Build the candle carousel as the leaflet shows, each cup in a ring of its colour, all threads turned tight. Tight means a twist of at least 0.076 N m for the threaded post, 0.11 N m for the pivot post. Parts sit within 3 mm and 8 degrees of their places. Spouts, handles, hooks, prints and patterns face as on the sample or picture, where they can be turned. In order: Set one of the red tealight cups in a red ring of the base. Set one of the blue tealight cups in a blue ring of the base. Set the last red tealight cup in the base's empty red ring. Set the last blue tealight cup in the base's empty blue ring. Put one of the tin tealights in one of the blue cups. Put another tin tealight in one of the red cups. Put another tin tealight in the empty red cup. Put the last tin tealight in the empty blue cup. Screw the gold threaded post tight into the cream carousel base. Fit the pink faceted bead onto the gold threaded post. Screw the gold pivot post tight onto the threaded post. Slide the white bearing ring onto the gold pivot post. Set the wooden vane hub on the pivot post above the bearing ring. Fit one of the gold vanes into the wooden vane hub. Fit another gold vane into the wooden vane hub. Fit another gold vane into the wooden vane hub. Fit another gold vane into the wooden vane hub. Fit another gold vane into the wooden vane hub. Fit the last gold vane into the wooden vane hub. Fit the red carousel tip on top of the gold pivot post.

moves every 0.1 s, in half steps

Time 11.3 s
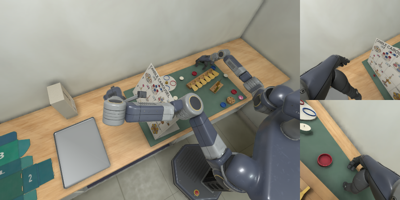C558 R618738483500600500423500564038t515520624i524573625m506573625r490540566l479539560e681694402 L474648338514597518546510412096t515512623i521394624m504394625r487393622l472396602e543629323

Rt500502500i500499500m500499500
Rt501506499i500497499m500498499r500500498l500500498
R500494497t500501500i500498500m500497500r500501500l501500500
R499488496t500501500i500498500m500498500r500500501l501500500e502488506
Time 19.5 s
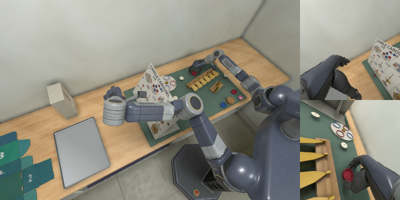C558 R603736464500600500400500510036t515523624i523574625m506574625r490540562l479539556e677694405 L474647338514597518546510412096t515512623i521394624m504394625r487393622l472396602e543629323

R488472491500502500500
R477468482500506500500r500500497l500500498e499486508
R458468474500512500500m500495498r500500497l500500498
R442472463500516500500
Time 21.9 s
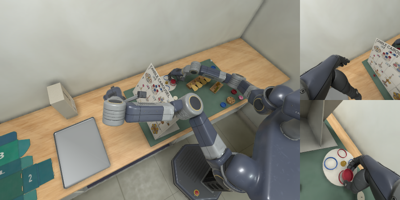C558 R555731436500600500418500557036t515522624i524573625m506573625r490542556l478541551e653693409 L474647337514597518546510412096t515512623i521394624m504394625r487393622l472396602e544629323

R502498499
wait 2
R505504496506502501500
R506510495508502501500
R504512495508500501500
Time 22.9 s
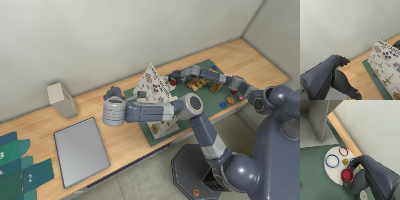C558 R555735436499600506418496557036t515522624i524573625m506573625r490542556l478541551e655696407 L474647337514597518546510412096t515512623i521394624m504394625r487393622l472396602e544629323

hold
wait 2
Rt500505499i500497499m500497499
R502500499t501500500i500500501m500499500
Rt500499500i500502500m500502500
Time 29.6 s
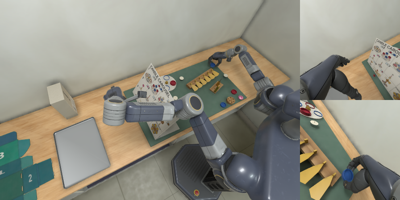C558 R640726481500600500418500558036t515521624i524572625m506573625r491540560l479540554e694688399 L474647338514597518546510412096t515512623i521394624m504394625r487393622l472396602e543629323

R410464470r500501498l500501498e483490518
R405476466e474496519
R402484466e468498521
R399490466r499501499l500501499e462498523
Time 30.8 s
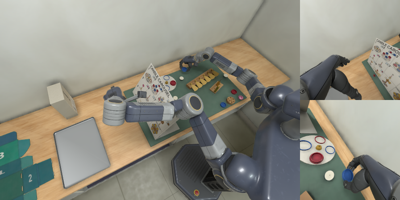C558 R575722460501600499418501558036t515522624i524573625m506573625r490542556l478541551e665685412 L474648338514597518546510412096t515512623i521394624m504394625r487393622l472396602e544629323

R402512466
R405514466
R410516467
R418520471
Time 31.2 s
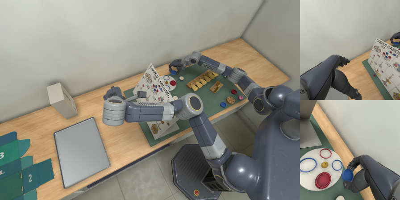C558 R553725453501600499418501558036t515522624i524573625m506573625r490542556l478541551e649684413 L474647338514597518546510412096t515512623i521394624m504394625r487393622l472396602e544629323

R438522477
R458522484e460496493
R478518491
R492512496
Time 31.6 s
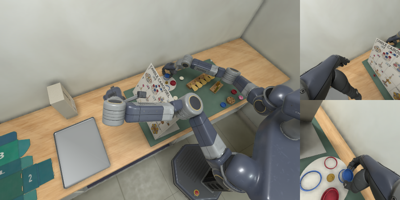C558 R543730450500600500418501558036t515522624i524573625m506573625r490542556l478541551e639683412 L474647337514597518546510412096t515512623i521394624m504394625r487393622l472396602e544629323

R500508497
hold
hold
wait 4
R503498500
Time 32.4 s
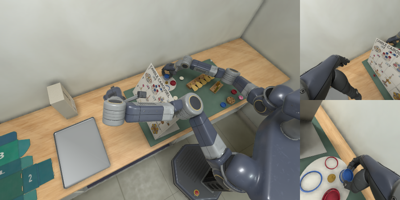C558 R542732450500600500418500558036t515522624i524573625m506573625r490542556l478541551e639684411 L474647337514597518546510412096t515512623i521394624m504394625r487393622l472396602e544629323

hold
hold
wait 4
R500504497
R502508499
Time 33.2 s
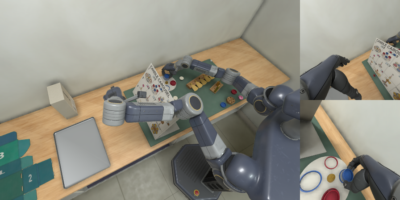C558 R543732450500600500418500558036t515522624i524573625m506573625r490542556l478541551e639684411 L474647337514597518546510412096t515512623i521394624m504394625r487393622l472396602e544629323

R502510499
R502510499
R500512497
R500510497
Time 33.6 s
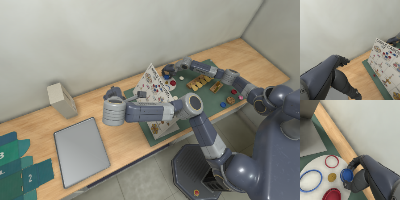C558 R543735450500600500418500558036t515522624i524573625m506573625r490542556l478541551e639686411 L474647337514597518546510412096t515512623i521394624m504394625r487393622l472396602e544629323

R502506499
R503504498
hold
hold
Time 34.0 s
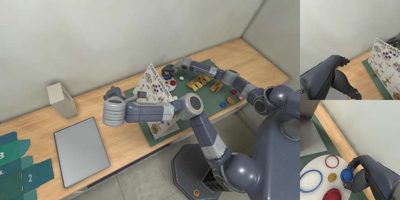C558 R542735450500600500418500558036t515521624i524572625m506572624r490542556l478541551e639686411 L474647337514597518546510412096t515512623i521394624m504394625r487393622l472396602e544629323

R503500498t500508499i500496500m500497500r500501500
R503498498t500503500i500499500m500499500
Rt500499500i500501500m500501500r500499500
R502498499t500498500i500502500m500502500r500499500
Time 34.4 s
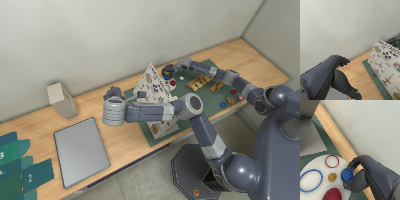C558 R543735450500600500418500558038t515520625i524573625m506573625r490542556l478541551e639686411 L474648337514597518546510412096t515512623i521394624m504394625r487393622l472396602e544629323

R503490498t500497500i500504500m500504500
R506480498500498500500t500496500i500504500m500505500
R519468496500494500500t500494500i500506500m500506500r500500503l500500503
R537460490500490500500r500499504l500499503
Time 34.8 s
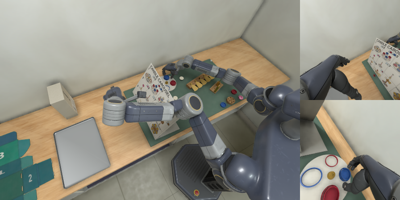C558 R544731450500600500417500556047t515516625i524578625m506578625r490542557l478541551e641685411 L474648337514597518546510412096t515512623i521394624m504394625r487393622l472396602e544629323

R561458484500486500500r500499507l501498506e560496510
R578460481500480500500l500499504e576500508
R592462479500472500500r500499504e583506500
R598464477499468498500r500500502l500500502e584508492
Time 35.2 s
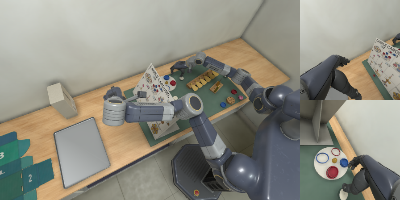C558 R563722445500600501408500540052t515513625i524581625m506581625r490540564l478540557e658686413 L474647337514597518546510412096t515512623i521394624m504394625r487393622l472396602e544629323

R599464476499466498500m500500501r500500502e580504487
R598468477499464498500l501499502e575504484
R595472476497462500500l501500501e568504481
R593474478497462500500l501500501e560502480
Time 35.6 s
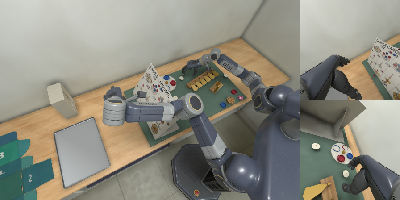C558 R584715441500600500401500514053t515513625i524581625m506581626r490540566l479539559e675687409 L474648337514597518546510412096t515512623i521394624m504394625r487393622l472396602e543629323

R590476477500462500500e553500480
R589478478500462500500
R587478480499462498500
R584480479499460498500
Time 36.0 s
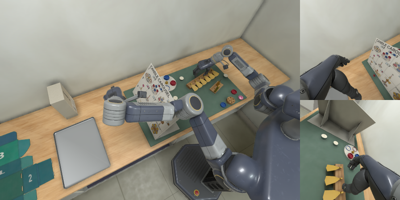C558 R604710436500600501401500485053t515513625i524581625m506581626r490540566l479539559e687687404 L474647338514597518546510412096t515512623i521394624m504394625r487393622l472396602e543629323

R584482479499460498500
R584484479497462500500e534490485
R584486479497462500500e534486485
R586488481499462498500
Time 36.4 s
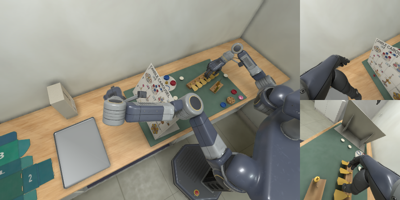C558 R622707432500600500410500457053t515513625i524581625m506581626r490540566l479539559e695686399 L474647338514597518546510412096t515512623i521394624m504394625r487393622l472396602e543629323

R587488480500462500500e535478484
R589492478500462500500e550454483
R592496479499462498500e556434481
R593498478499462498500e554430475
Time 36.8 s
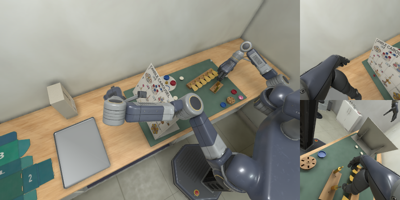C558 R642706428500600500426500433053t515513625i524581625m506581626r490540566l479539559e706677394 L474647338514597518546510412096t515512623i521394624m504394625r487393622l472396602e543629323

R595504476500464500500e547432472
R596512475500464500500e543434468
R595522476500464500500e534438469
R592534479499466498500e529440468
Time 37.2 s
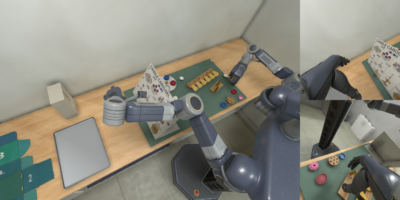C558 R663710423500600500447500415053t515513625i524581625m506581626r490540566l479539559e716663386 L474647338514597518546510412096t515512623i521394624m504394625r487393622l472396602e543629323

R578550481499470498500e517446480
R564562485500474500500e507454490
R544562489500480500500e498464501
R527556492502484499500e493480510
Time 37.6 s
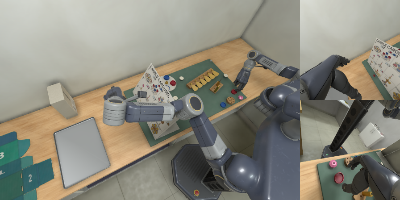C558 R676723420500600500462500407053t515513625i524581625m506581626r490540566l479539559e718653383 L474648338514597518546510412096t515512623i521394624m504394625r487393622l472396602e543630322

R512540496502490499500e491494514
R503524498e494502509
R500510497
hold
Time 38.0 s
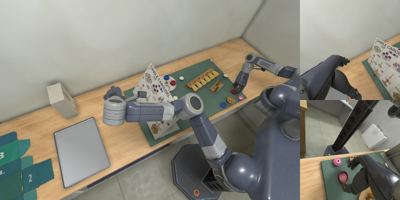C558 R677728420500600500465500406053t515513625i524581625m506581626r490540566l479539559e718652385 L474647338514597518546510412096t515512623i521394624m504394625r487393622l472396602e543629323

hold
R498498497
hold
hold
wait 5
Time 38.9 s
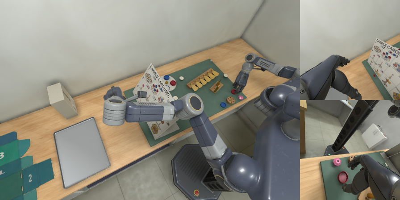C558 R677728420500600500465500406053t515513625i524581625m506581626r490540566l479539559e718652385 L474647338514597518546510412096t515512623i521394624m504394625r487393622l472396602e543629323

R500514497
R500528497500498500500
R499532498
R499530498
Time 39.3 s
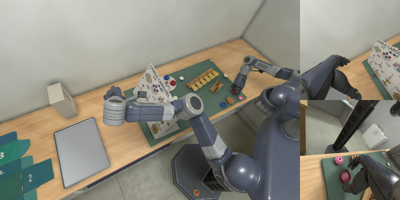C558 R676734420500600500466500406053t515513625i524581625m506581626r490540566l479539559e717656386 L474647338514597518546510412096t515512623i521394624m504394625r487393622l472396602e543629323

R500522497
R500512497
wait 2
R500498497
hold
Rt500504500i500496500m500495500
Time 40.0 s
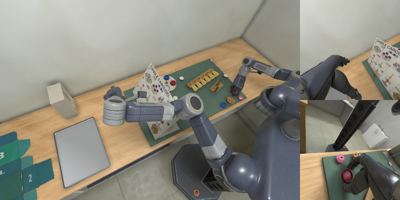C558 R676737420500600500466500406053t515513625i524581625m506581626r490540566l479539559e717658386 L474647338514597518546510412096t515512623i521394624m504394625r487393622l472396602e543629323

R500500497t500512500i500488500m500488500
R500502497
Rt500504499i500498499m500498499
Rt500507498i499498499m500498498r500500498l500500498
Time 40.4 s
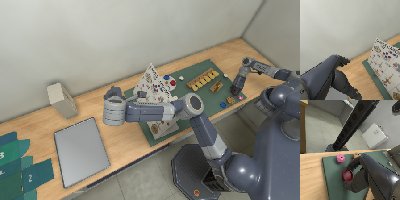C558 R676737420500600500466500406037t515520625i524572626m506572626r490540566l479539559e717658386 L474647338514597518546510412096t515512623i521394624m504394625r487393622l472396602e543629323

Rt501512497i499496499m500496498r500500497
R500496497t501511498l500500497
R500486497i499494500m500494499r500500497e498488504
R499470498500502500500i499494499r500500497l501501498e502480499
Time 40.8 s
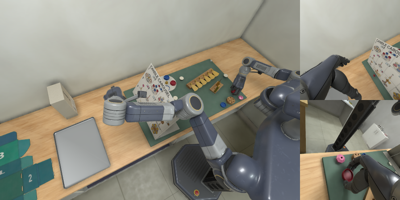C558 R677736420500600500466500406036t515522624i524573625m506573625r490540563l479539556e717657386 L474647338514597518546510412096t515512623i521394624m504394625r487393622l472396602e543629323

R493448498500506500500l501501498e502474496
R486428498500510500500r500500497l500501498e504462492
R471416502501516502500e502462493
R454414502500520500500r500501497l500500498e496460501
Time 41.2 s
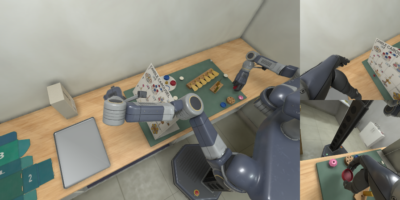C558 R673722420500600500458500409036t515521624i523573625m506572625r490540559l479541554e718650384 L474647338514597518546510412096t515512623i521394624m504394625r487393622l472396602e543629322

R438422504500522500500e488466511
R420434507500524500500r499501498l500501498e483470518
R409448508500526500500e478480527
R402462509500528500500e472488533
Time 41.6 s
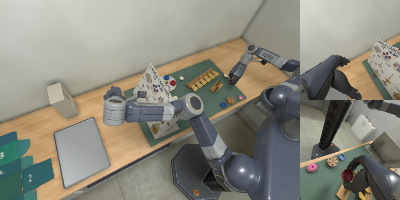C558 R656707422501600500443501418036t515521624i523573625m506572625r490541557l478541552e714643388 L474647338514597518546510412096t515512623i521394624m504394625r487393622l472396602e543629323

R399474508500532503500r500501499l500501499e469492536
R396484508500532503500e468492534
R394490509501534502500e463494538
R393496510501534502500e460494537
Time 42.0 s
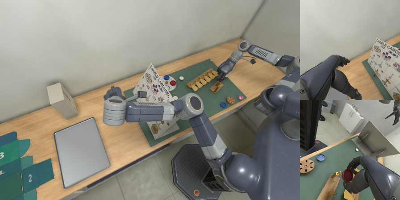C558 R633703425500600500424500435036t515521624i523573625m506572625r490542556l478542551e707641396 L474647338514597518546510412096t515512623i521394624m504394625r487393622l472396602e543629323

R392502509501534502500e456494538
R394508509500536500500e452496539
R396510511503538500500e446492538
R396514511503536500500e440490537
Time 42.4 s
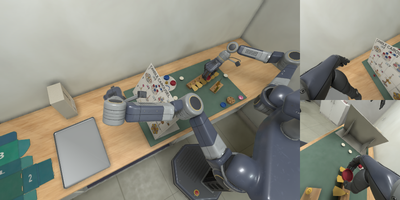C558 R609705428501600500410500457036t515521624i523573625m506572625r490542556l478542551e696639404 L474647338514597518546510412096t515512623i521394624m504394625r487393622l472396602e543629323

R394516509501536502500e439504538
R396518511501536502500e432512539
R396522511503536500500e429516536
R396524511503534500500e422518533
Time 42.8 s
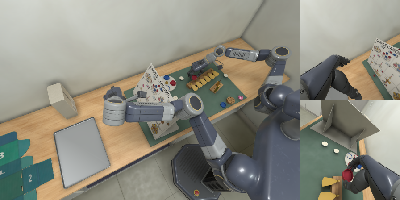C558 R586709430501600499401500483036t515521624i523573625m506572625r490542556l478542551e682640412 L474648338514597518546510412096t515512623i521394624m504394625r487393622l472396602e543629323

R397526512501534502500e417520530
R398528511503532500500e410510523
R398530511503530500500e399500516
R398532511503530500500e389498508
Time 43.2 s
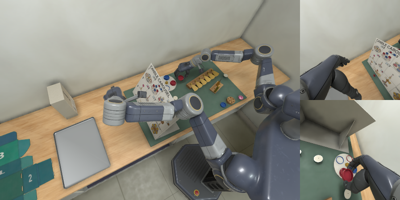C558 R563715433500600499400500507036t515521624i523573625m506572625r490542556l478542551e662642417 L474648338514597518546510412096t515512623i521394624m504394625r487393622l472396602e544629323

R398534511503528500500e387500500
R401536512503526500500e387510492
R408538511503522500500e392522486
R416540511503518500500
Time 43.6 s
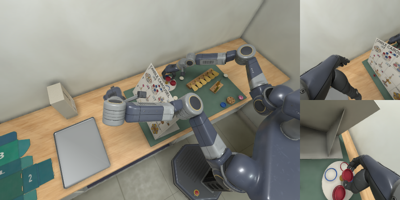C558 R540722435500600499403500526036t515521624i523573625m506572625r490542556l478542551e638644416 L474648337514597518546510412096t515512623i521394624m504394625r487393622l472396602e544629323

R434538509503514500500
R455534506503510500500
R476526505503506500500
R491518502
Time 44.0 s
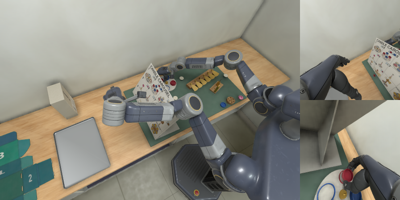C558 R529730436500600499406500534036t515521624i523573625m506572625r490542556l478542551e626650413 L474648337514597518546510412096t515512623i521394624m504394625r487393622l472396602e544629323

R498508501t500510498i500495499r500501500
R502502499
hold
hold
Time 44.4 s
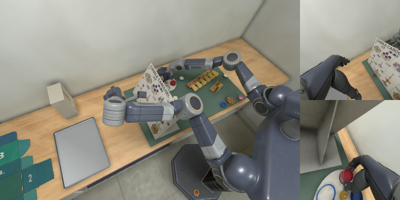C558 R528731437500600500406500534036t515521624i524572625m507572625r490543556l478542551e625651413 L474647337514597518546510412096t515512623i521394624m504394625r487393622l472396602e544629323

hold
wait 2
R504498499
hold
hold
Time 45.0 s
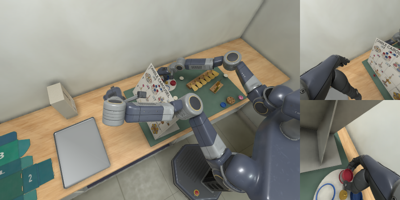C558 R529731437500600500406500534036t515521624i524572625m507572625r490543556l478542551e625651413 L474648337514597518546510412096t515512623i521394624m504394625r487393622l472396602e544629323

hold
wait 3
R503504500
R504512502
R503514500
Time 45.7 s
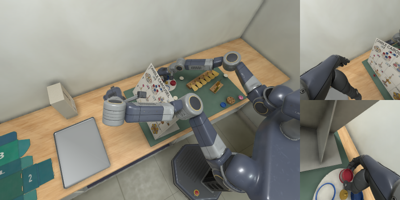C558 R529733438500600500406500534036t515521624i524572625m507572625r490543556l478542551e625653413 L474648337514597518546510412096t515512623i521394624m504394625r487393622l472396602e544629323

R502512499
R500512497
R500510497
R503506498
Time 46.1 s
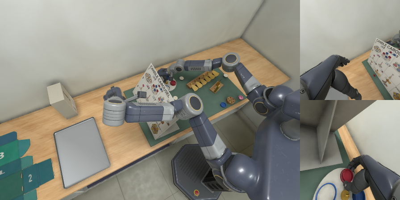C558 R529735438499600500406499534036t515521624i524572625m507572625r490543556l478542551e625655413 L474647337514597518546510412096t515512623i521394624m504394625r487393622l472396602e544629323

hold
hold
R503502498t501508499i500497499m499497499
R503498498t500503500i500499500m500499500
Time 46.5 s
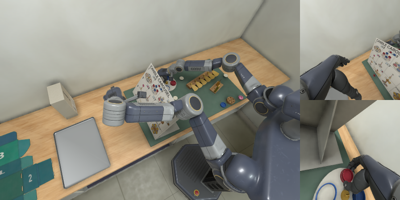C558 R529735437499600500406499534036t515520624i524572625m506572625r490543556l478542551e625655413 L474648337514597518546510412096t515512623i521394624m504394625r487393622l472396602e544629323

Rt500499500i500501500m500501500
Rt500498500i500502500m500502500
R503488498t500497500i500504500m500504500e496492498
R506478495t500496500i500505500m500505500e497482500
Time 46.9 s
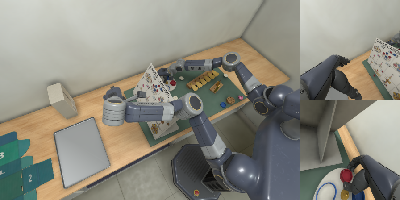C558 R529733437500600500406500534042t515518624i524575625m506575625r490543556l478542551e625653413 L474647337514597518546510412096t515512623i521394624m504394625r487393622l472396602e544629323

R520468490500496500500t500495500i500506500m500507500r500498503l501498502
R540464483500490500500r500497504l501497504
R561464474500482500500r500499505l500499504
R582474466500476500500r500499503l500499502e580476520
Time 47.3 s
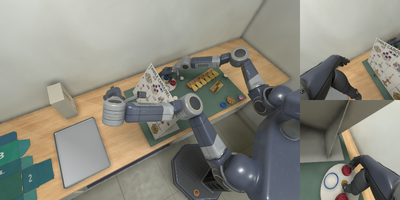C558 R539727433500600500403500524052t514513624i524580625m506581625r490541561l478540555e634647415 L474647337514597518546510412096t515512623i521394624m504394625r487393622l472396602e544629323

R591480462500472500500r500500502l500500502e590486517
R594484459499468498500r500500502e597500512
R596488458499464498500r500500502l500500502e600514507
R594490459500462500500i499501500r500500502e594526502
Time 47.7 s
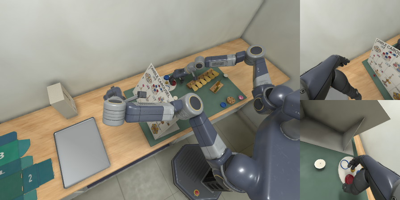C558 R560724425500600501400500500052t514513624i524580625m506581625r490541563l478540557e656644418 L474648337514597518546510412096t515512623i521394624m504394625r487393622l472396602e544629323

R591494462497462500500r500500502l500500502e592532496
R587494462497462500500r500500502e583530490
R582496463499462498500r500500502
R582498463499462498500l501500501
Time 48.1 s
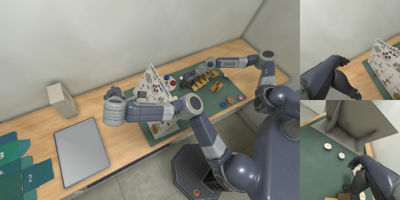C558 R577723418500600501403500475052t515513624i523581625m506581625r490540565l478540558e675650416 L474648338514597518546510412096t515512623i521394624m504394625r487393622l472396602e543629323

R581498464499462498500e563526480
R582498466500462500500e554520479
R582498466499462498500l500499501e553518478
R582498466499462498500e548514477
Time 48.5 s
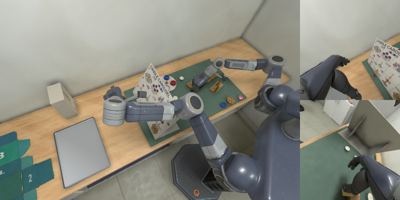C558 R597722409500600501416500445052t515513624i523581625m506581625r490540566l479539560e689654411 L474647337514597518546510412096t515512623i521394624m504394625r487393622l472396602e544629323

R582500463497462500500e550510473
R585500464499462498500e548502471
R588502461499462498500e546504468
R591502462499464498500e548500464
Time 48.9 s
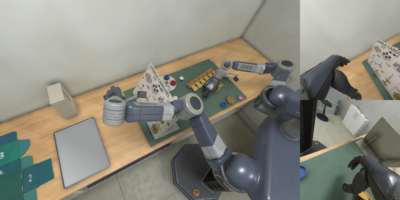C558 R616723401500600500435500424052t515513624i523581625m506581625r490540566l478539560e701656403 L474647338514597518546510412096t515512623i521394624m504394625r487393622l472396602e543629323

R594504459500464500500e549496458
R596506458500466500500e550494453
R593506460499470498500e547496452
R588508464500474497500e541496452
